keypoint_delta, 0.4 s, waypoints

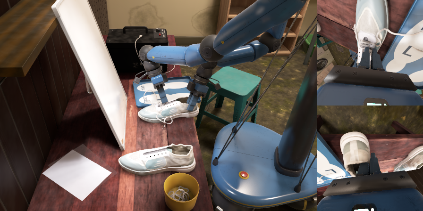R 149 768 1018, -34 89 -30, 34 -19 -92, 9. L 33 747 1049, 33 90 -28, -10 32 94, 10. Base. Camera 825, 1 60 80, 100 -1 0

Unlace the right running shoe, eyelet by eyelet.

R500504500504498493498502509 L495504499497501500498501500 B500500500
